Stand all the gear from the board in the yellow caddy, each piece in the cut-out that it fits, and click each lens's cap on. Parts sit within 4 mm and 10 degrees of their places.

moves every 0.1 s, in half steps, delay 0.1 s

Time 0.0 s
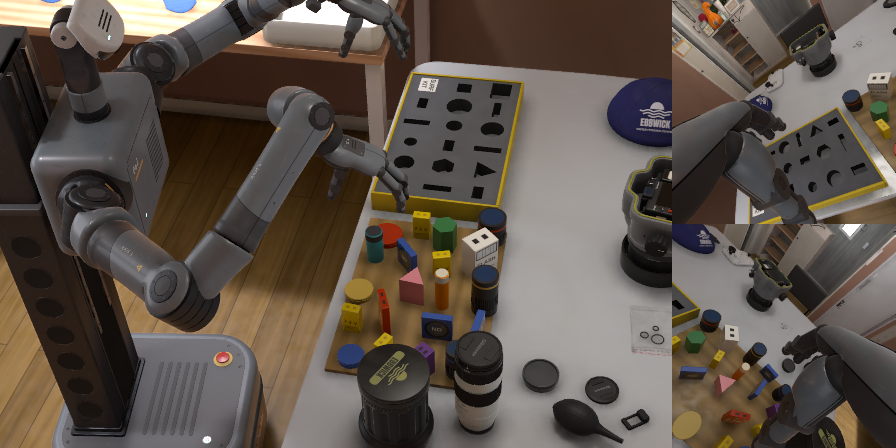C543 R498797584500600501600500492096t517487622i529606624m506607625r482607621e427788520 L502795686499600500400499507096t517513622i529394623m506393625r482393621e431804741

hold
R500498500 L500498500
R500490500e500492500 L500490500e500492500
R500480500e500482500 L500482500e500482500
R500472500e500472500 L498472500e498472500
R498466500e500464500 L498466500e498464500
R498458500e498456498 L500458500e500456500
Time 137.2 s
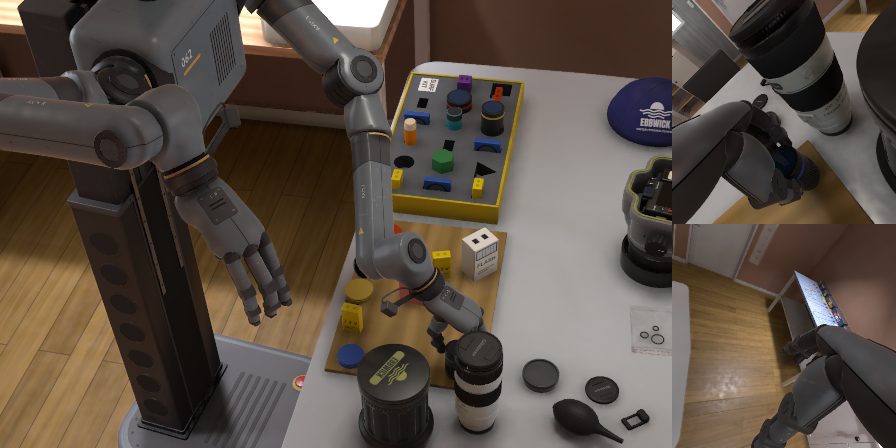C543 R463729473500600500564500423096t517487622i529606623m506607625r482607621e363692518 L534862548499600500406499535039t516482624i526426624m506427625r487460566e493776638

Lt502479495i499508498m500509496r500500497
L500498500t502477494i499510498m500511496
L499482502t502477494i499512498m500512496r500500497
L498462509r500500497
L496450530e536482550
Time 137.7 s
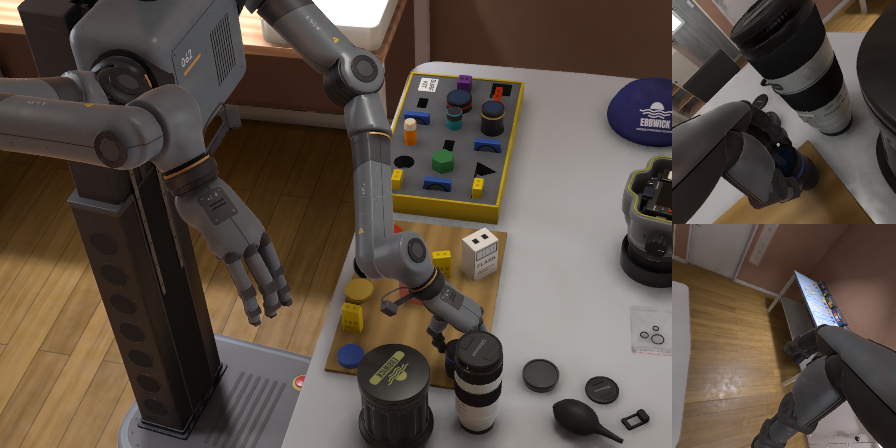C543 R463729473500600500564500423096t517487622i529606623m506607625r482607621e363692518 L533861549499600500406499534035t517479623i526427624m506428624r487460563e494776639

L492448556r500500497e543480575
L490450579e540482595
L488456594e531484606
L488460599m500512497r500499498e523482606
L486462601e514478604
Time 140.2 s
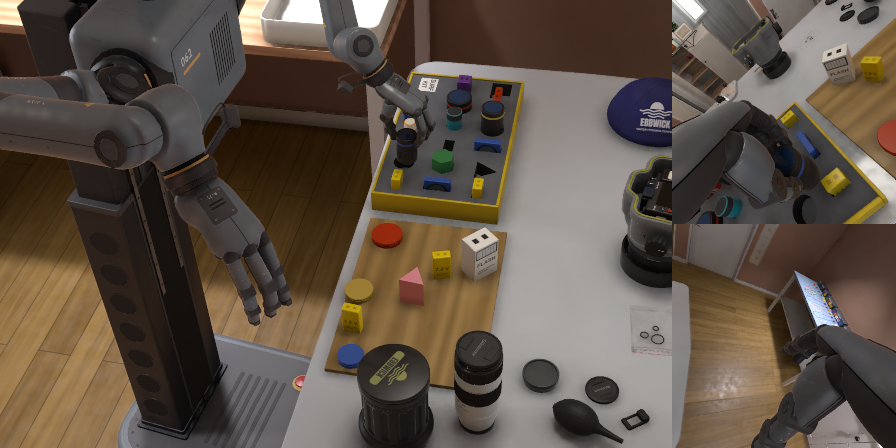C543 R462729473500600500564500423096t517487622i529606623m506607625r482607621e363692518 L516840677499600500406499534035t516479623i526427624m506428625r487458557e471721733

L495544541
L498536521
L500520506
hold
hold
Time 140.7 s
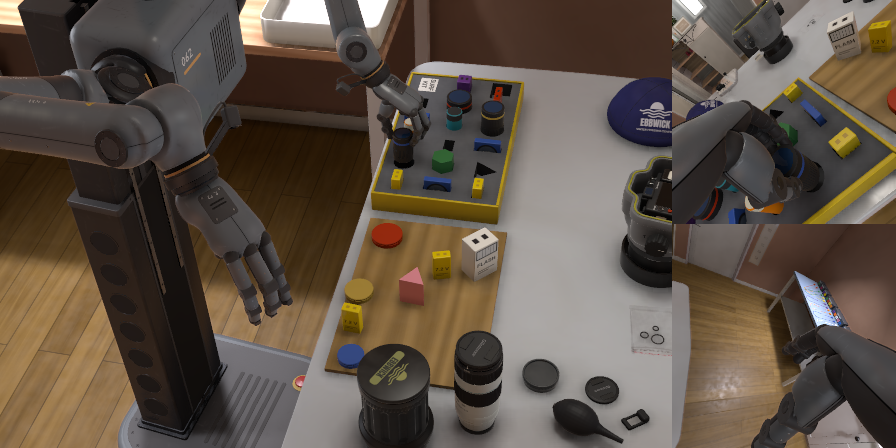C543 R463729473500600500564500423096t517487622i529606623m506607625r482607621e363692518 L515850687499600499406499534035t516479623i526427624m506428625r487458557e470725734

hold
L501506502
L502514501
L502520499
L500522500
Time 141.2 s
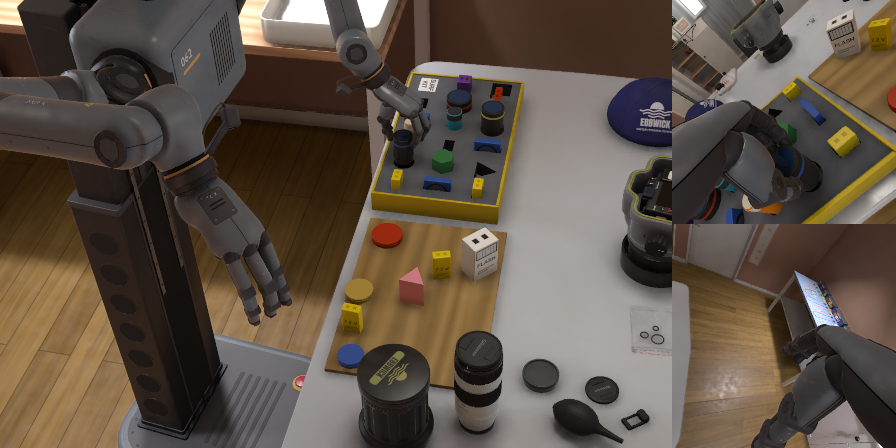C543 R462729473500600500564500423096t517487622i529606623m506607625r482607621e363692518 L515851687499600500406499534035t516479623i526427624m506428625r487458557e471727734

L498526501e508520498
L500528500499500498500e511528495
L502518499
L500506500
hold
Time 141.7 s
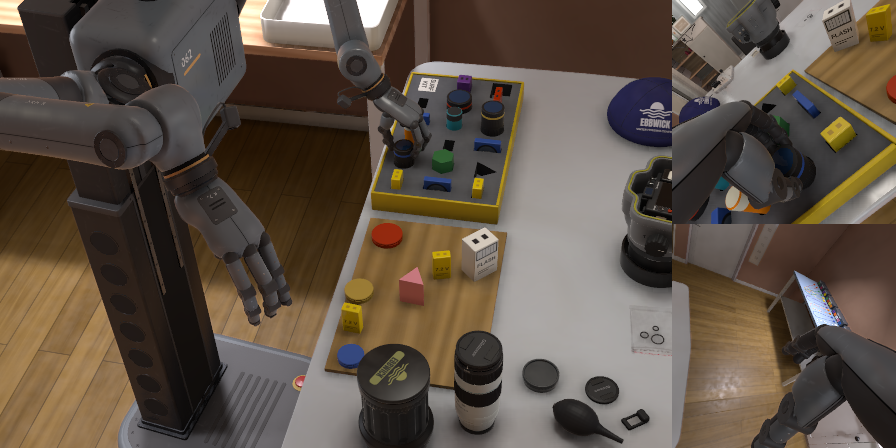C543 R463729473500600500564500423096t517487622i529606623m506607625r482607621e363692518 L515858687500600499406500534035t516479623i526427625m506428625r487458557e472733733

hold
L500512500t501483496i499509498m500509497
L500522500t500494499i500503499m500503499
L500518500t500501500i500499500m500499500
Lt500501500i500498500
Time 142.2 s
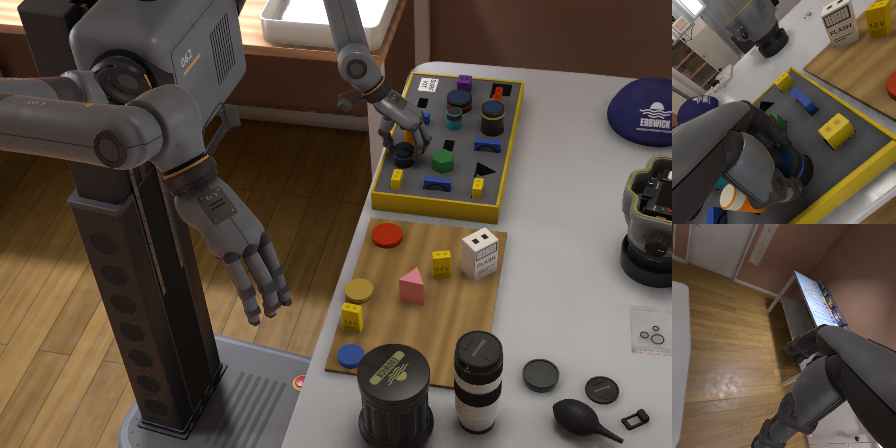C543 R462729473500600500564500423096t517487622i529606623m506607625r482607621e363692518 L515860687500600499406500534036t516479623i526427624m506428625r487458557e473735733

Lt500501500i500498500m500498500
Lt500502500i500498500m500498500
L498496499t500505500i500495500m500494500r500501501
L500490500i500496500r500501505
L500474500t501503500m500497500
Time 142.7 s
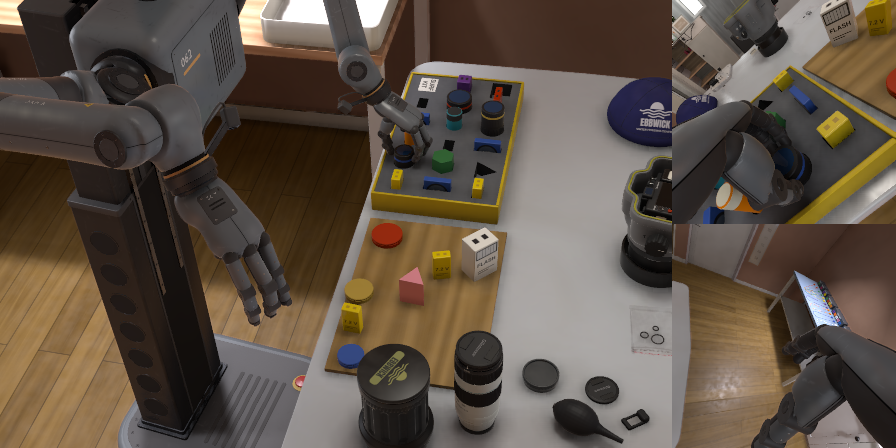C543 R462729473500600500564500423096t517487622i529606623m506607625r482607621e363692518 L515861687500600499406500534043t516483623i526424624m506424625r487458557e473736733

L501458496r500501506
L500450471500504500500r500501505
L499452444500508500500
L500472415500512500500r500500503
L501494396500516500500
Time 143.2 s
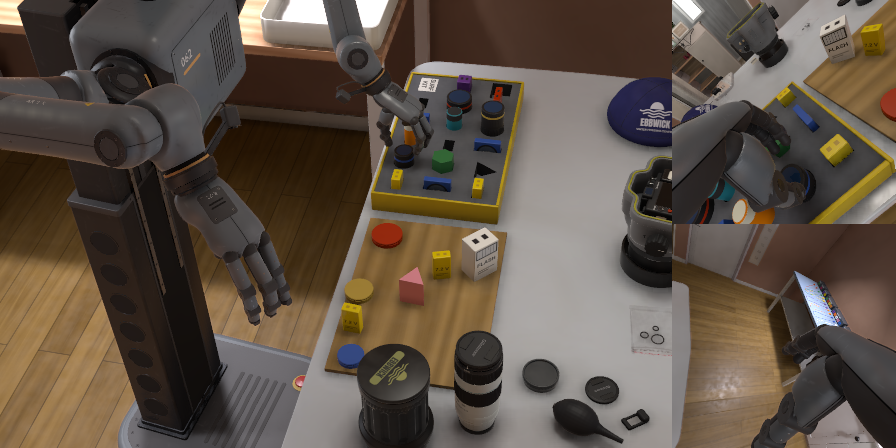C543 R462729473500600500564500423096t517487622i529606623m506607625r482607621e363692518 L515850681500600499407500537049t517486623i526421624m506421625r487460565e472728733

L503504387500518500500
L503502387500518500500e543550474
L501502388500518500500e550550464
L502502385500518500500
L502504385500518500500
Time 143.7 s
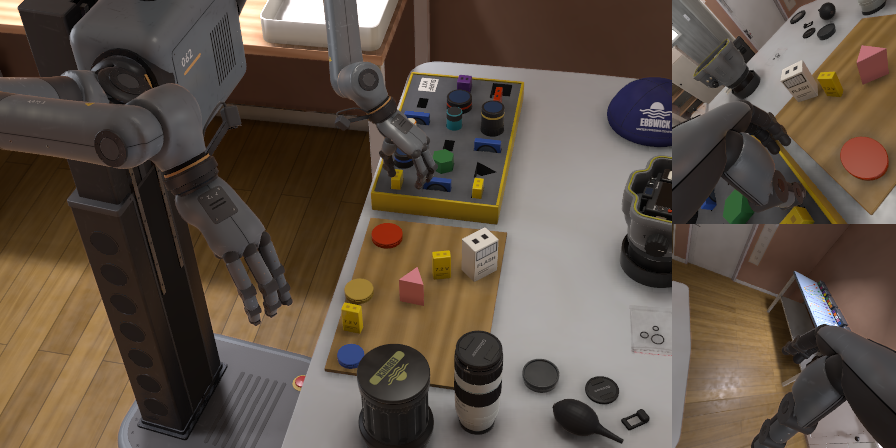C543 R463729473500600500564500423096t517487622i529606623m506607625r482607621e363692518 L516850652499600499414500551049t517486623i526421624m506421625r487460567e481740728

L501504388500518500500
L501502388500520500500
L503502387500520500500e552540432
L503502387499518498500e552536424
L501502388499518498500
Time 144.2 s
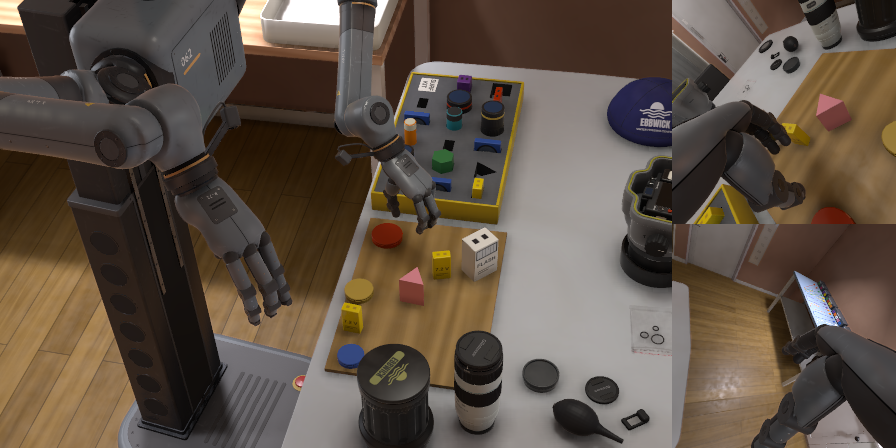C543 R462729473500600500564500423096t517487622i529606623m506607625r482607621e363692518 L516851621499600500425499566049t517486623i526421624m506421625r487460567e495753713

L501504398500516500500
L501506411500514500500
L501512435500508500500
L500518461500504500500
L500514484e505508480
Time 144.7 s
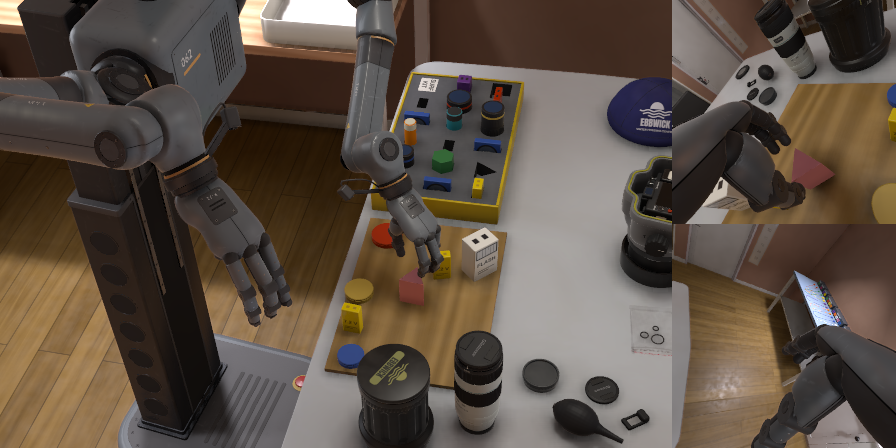C543 R462729473500600500564500423096t517487622i529606623m506607625r482607621e363692518 L516853596499600501434499575049t517486623i526421624m506421625r487460567e503761694

hold
hold
hold
hold
L502508499
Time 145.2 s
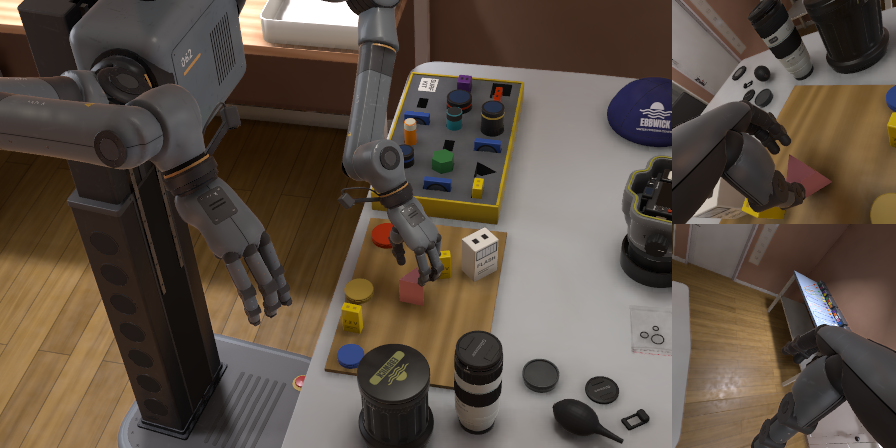C543 R463729473500600500564500423096t517487622i529606623m506607625r482607621e363692518 L516855594499600501434499575049t517486623i526421624m506421625r487460567e504762691

L502518499
L500528500
L500534500
L500528500
L500516500
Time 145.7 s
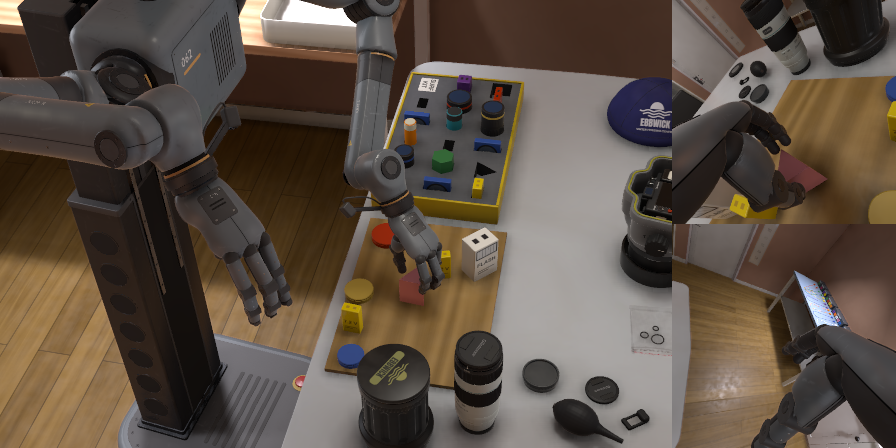C543 R463729473500600500564500423096t517487622i529606623m506607625r482607621e363692518 L517862594499600501434499575049t517486623i526421624m506421625r487460567e502766690

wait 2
L500500500
hold
Lt500497500i500503500m500504499
Lt500495500i500505500m500506499
Lt500495500m500505500
Lt500496500i500505500m500504500
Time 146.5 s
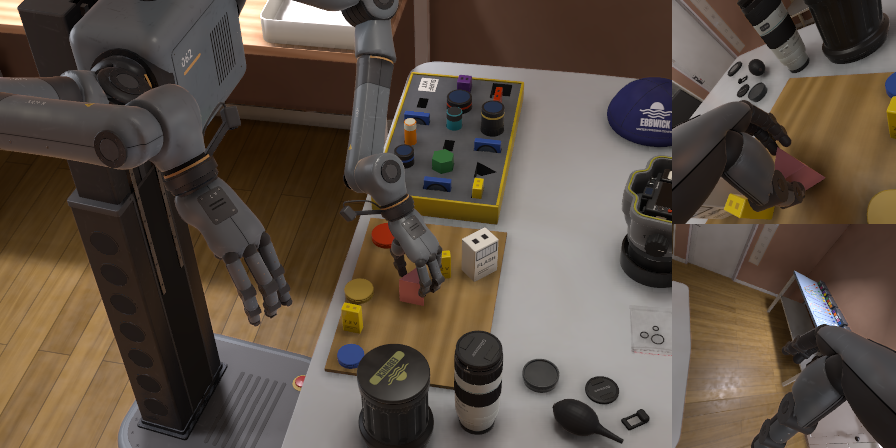C543 R463729473500600500564500423096t517487622i529606623m506607625r482607621e363692518 L517863594499600500434499575044t517484623i526423624m506424624r487460567e502768689

Lt500496500i500504500m500504500
Li500504500m500505500
Lt500496500i500504500m500505500
Lt500496500i500504500m500505500
Lt500499500i500504500m500505500
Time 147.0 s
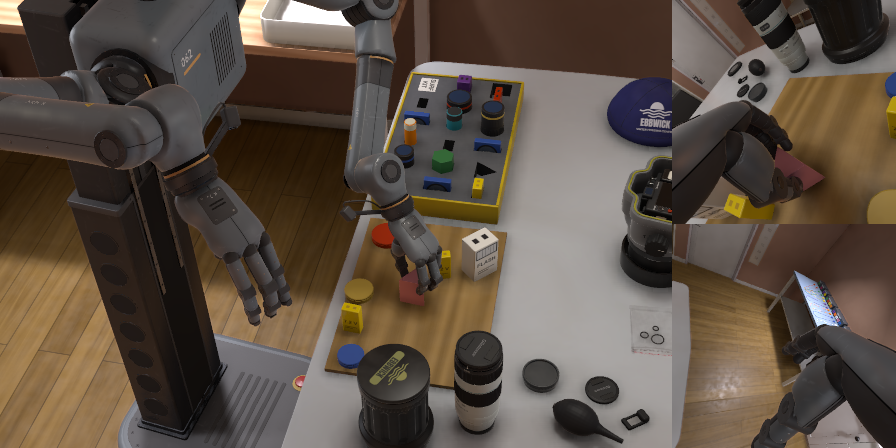C543 R463729473500600500564500423096t517487622i529606623m506607625r482607621e363692518 L517863594499600500434499575032t517479623i526430624m506431625r487460567e502768689

Lt500501500i500505500m500499500
Lm500499500
Li499505500
Li499506500
Lt500495499i500502499m500502499
Lt501488498i500503498m500505498r500500498
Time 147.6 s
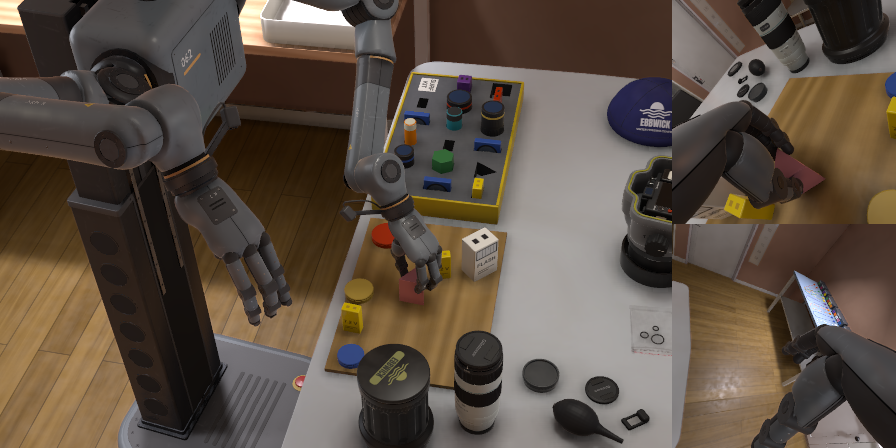C543 R463729473500600500564500423096t517487622i529606623m506607625r482607621e363692518 L517863594499600500434499575031t517481624i525435625m506432625r487460567e502768689

Lt501482497i500505498m500508498r500500497
L500496500t501485497m500507498
L500480500t501490498m500505498r500500497
L501458504r500500497
L506436513r500500497e516452522
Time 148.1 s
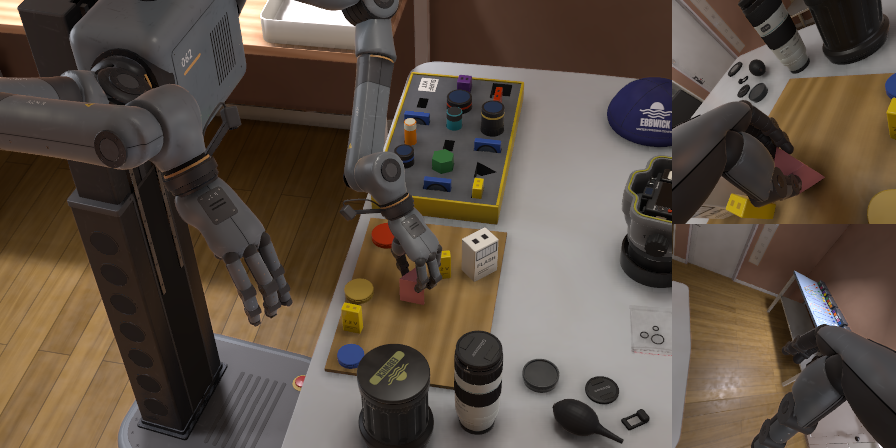C543 R463729473500600500564500423096t517487622i529606623m506607625r482607621e363692518 L517861594499600501434499575027t517477623i525434625m506433624r487460564e502767690

L513418524500498500500r500500497e518436535
L522414544500492500500t501488497m500505498r500500497e509430547
L529422561500486500500t501487497i499507498m500506498e495434559
L539448581500482500500t501485497i499508498m500507498r500499497e482442565
L546478593501480502500e473456561
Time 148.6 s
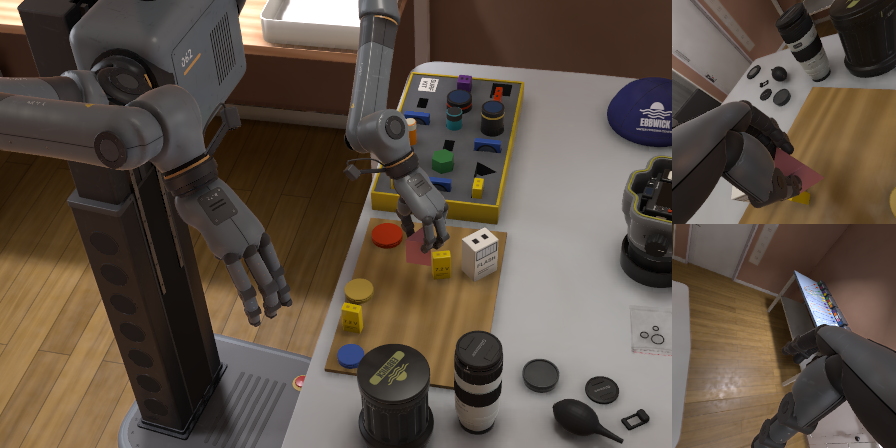C543 R463729473500600500564500423096t517487622i529606623m506607625r482607621e363692518 L521841603499600500430499572027t517477623i525435625m506433624r487460559e504751701

L550496598501478502500e468464556
L550502598500478500500r500499499e466468551
L550504600500478500500e466470544
L550502600500478500500e467470540
L550502600502478499500
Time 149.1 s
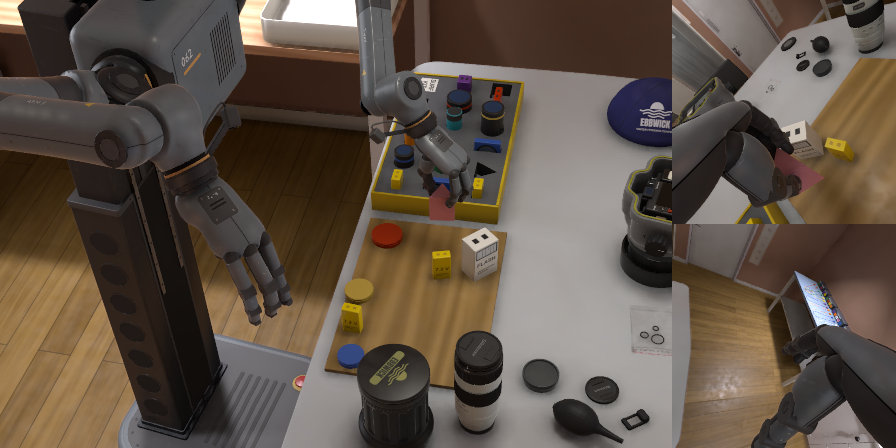C543 R463729473500600500564500423096t517487622i529606623m506607625r482607621e363692518 L534839629499600500417499556027t517477623i525435625m506433624r487458557e496741716

L550502600502478499500
L550502598500478500500
L550504598500478500500
L550508598502478499500
L549512597500478500500
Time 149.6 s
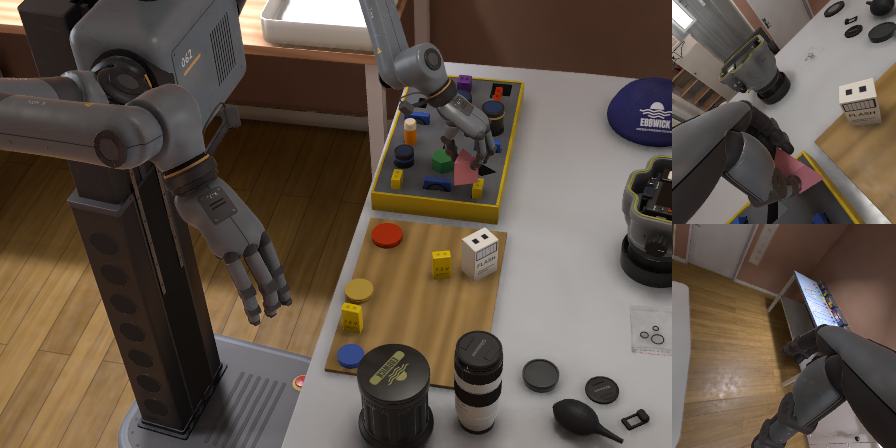C543 R463729473500600500564500423096t517487622i529606623m506607625r482607621e363692518 L547840656498600500408499538027t517477623i525435625m506433624r487458557e488734724

L542528584500480500500e495504504
L532542566500486500500
L521544538
L510538520502498499500
L504520507
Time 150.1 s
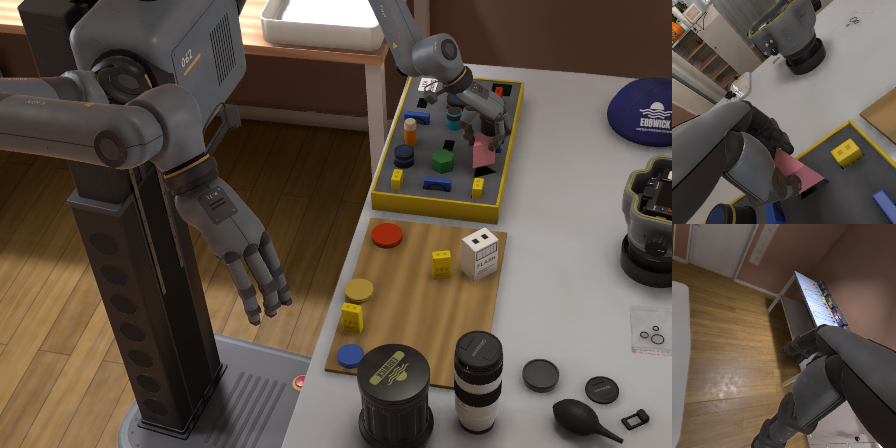C543 R463729473500600500564500423096t517487622i529606623m506607625r482607621e363692518 L557848675498600500403498525027t516477623i525435625m506433624r487458557e486737725

Lt501490498i500505498m500505498r500499500
L500498500
hold
L500500500
L499508498
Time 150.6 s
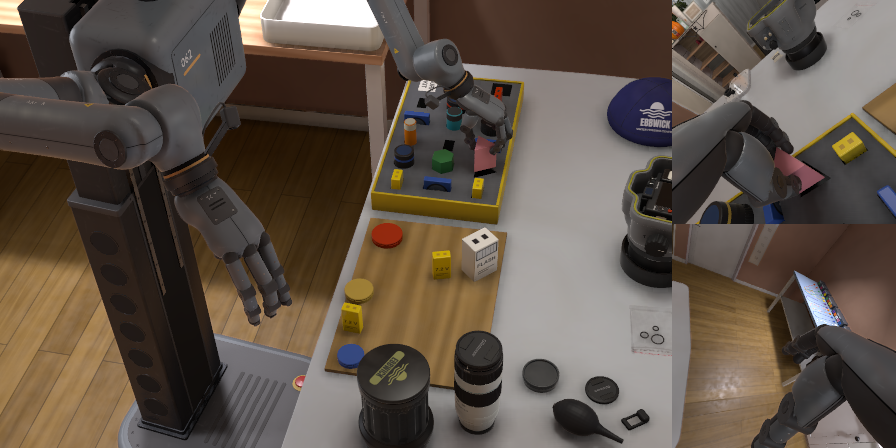C543 R462729473500600500564500423096t517487622i529606623m506607625r482607621e363692518 L558851676498600500403498524027t516477623i525434624m506433624r486457556e486740724

L499516496
L499520496
L499522498
L500528500
L500530500
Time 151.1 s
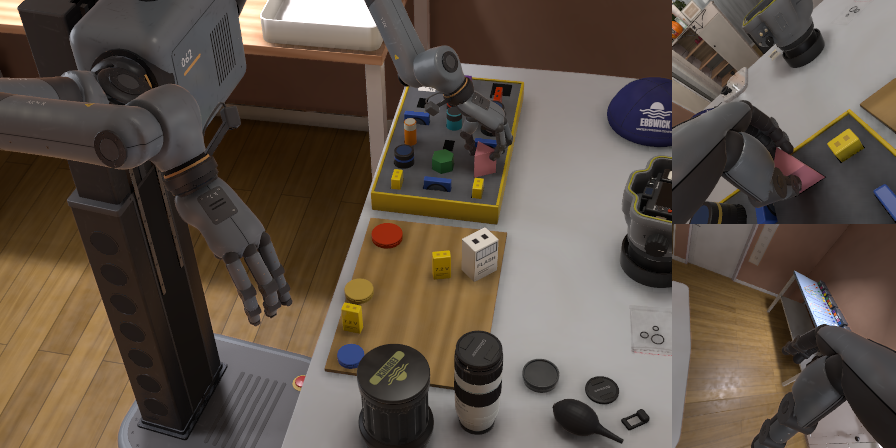C543 R463729473500600500564500423096t517487622i529606623m506607625r482607621e363692518 L558855676498600501403498524027t516477623i525434624m506433624r486457556e487743723

L498520501
hold
hold
hold
hold
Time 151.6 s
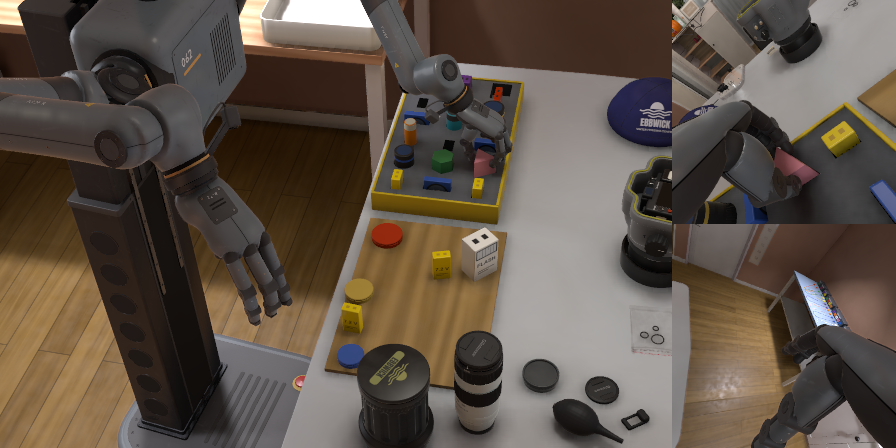C543 R463729473500600500564500423096t517487622i529606623m506607625r482607621e363692518 L557859676498600500403498524027t516477623i525434624m506433624r486457556e487747723

L501512502t501492499i500504499m500504499
L501522502t500497500i500501500m500501500
L500518500t500501500i500499500m500499500
Lt500501500i500499500m500499500
Lt500502500i500498500m500498500
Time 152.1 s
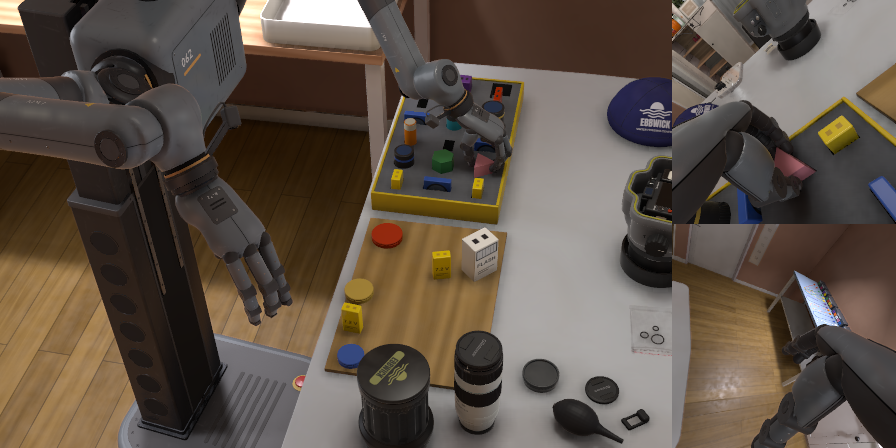C543 R463729473500600500564500423096t517487622i529606623m506607625r482607621e363692518 L558862676499600500403498524030t516479624i525433624m506432624r486457556e486750722

Lt500502500i500498500m500497500
L500496500t500505500i501492500m500493500r500501502
L500490500t500510500i501485500m500486500r500501505
L499474498i501486500r500501505
L498460494i501492500m500493500r500501505
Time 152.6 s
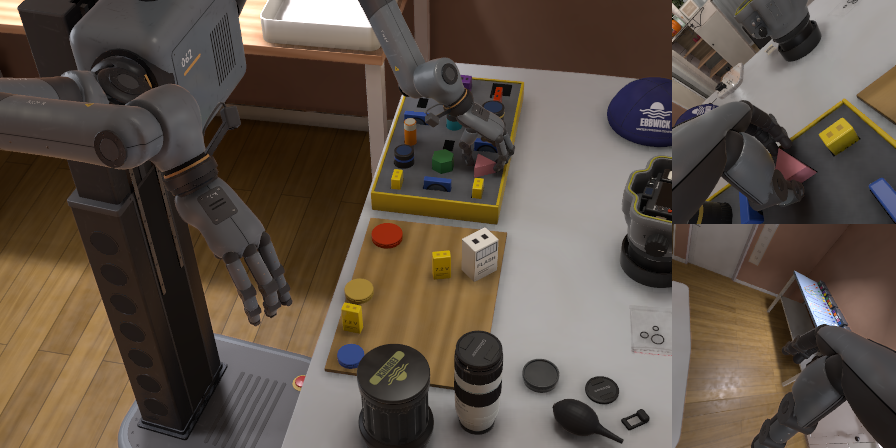C543 R463729473500600500564500423096t517487622i529606623m506607625r482607621e363692518 L558861676499600500403498524048t516486624i526422625m506421625r487458560e486749722

L496452470500508500500r500501505
L492454442498518501500r500501504e519466493
L490466418498528501500t501500500r500501503
L488480404500534500500
L485490398500538500500
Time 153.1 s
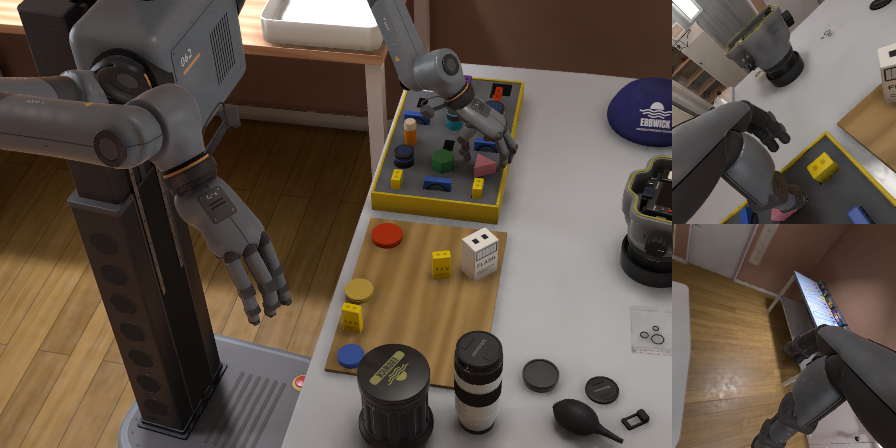C543 R462729473500600500564500423096t517487622i529606623m506607625r482607621e363692518 L556850662499600500408499539056t517490624i527417625m506417625r487460566e489741722

L487490400500538500500
L485490400500538500500
L485488398500538500500e547492450
L487490398500538500500
L489490399500538500500
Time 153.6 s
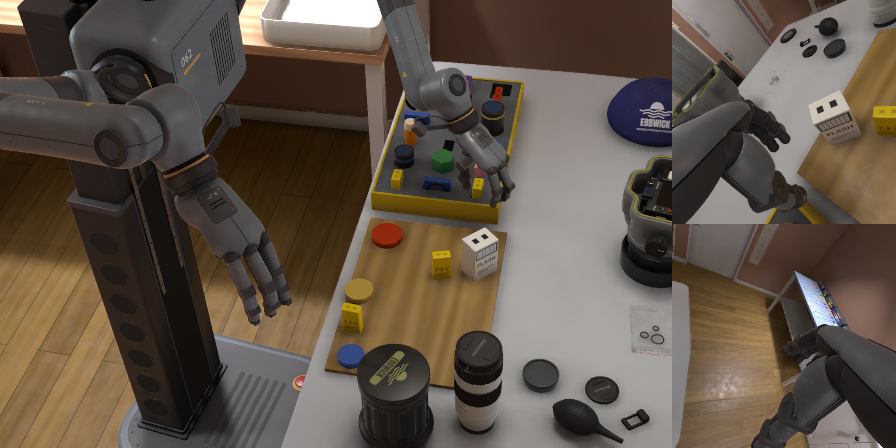C543 R462729473500600500564500423096t517487622i529606623m506607625r482607621e363692518 L552847635499600501427499569056t517490624i527417625m506417625r487460566e499741712

L487494406500536500500
L488498416498530501500
L491508436498520501500
L496516462500510500500
L497512482
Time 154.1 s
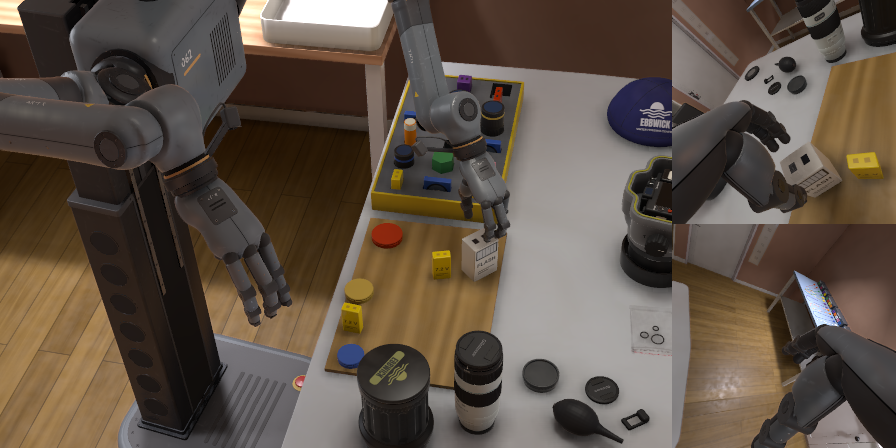C543 R462729473500600500564500423096t517487622i529606623m506607625r482607621e363692518 L549848613499600500448499585056t517490624i527417625m506417625r487460566e509741696

hold
hold
hold
L500508500500498500500
L502520499500496500500
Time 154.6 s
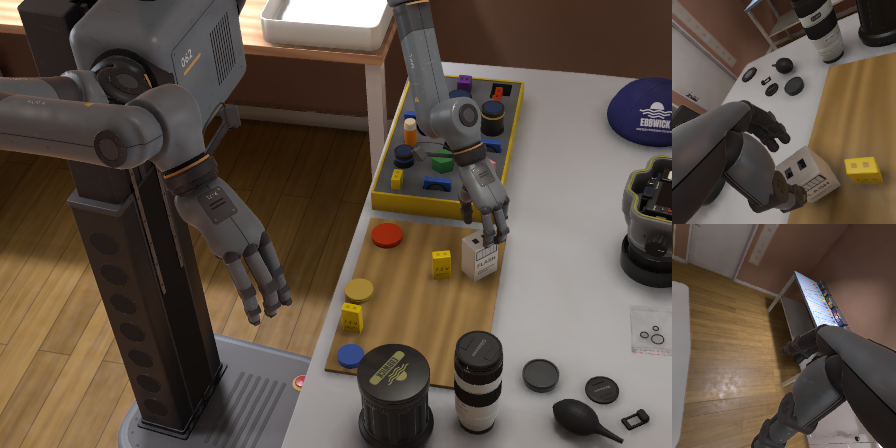C543 R462729473500600500564500423096t517487622i529606623m506607625r482607621e363692518 L549849612499600501448499586056t517490624i527417625m506417625r487460566e510742694

L502532499
L500538500
L498530501
L500516500
L500506500
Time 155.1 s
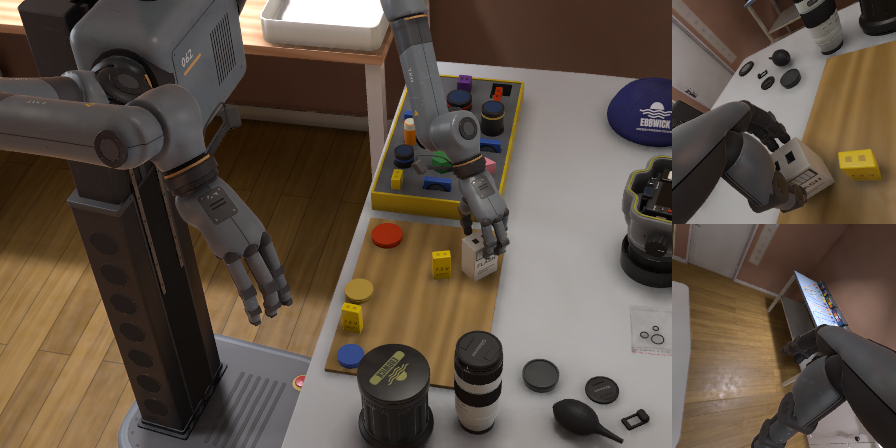C543 R463729473500600500564500423096t517487622i529606623m506607625r482607621e363692518 L549857612499600501447499585056t517490624i527417625m506417625r487460566e509749693

L500502500
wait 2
Lt500497500i500503500m500503500
Lt500495500i500505500m500505500
Lm500505500
Lt500496500i500505500m500505500
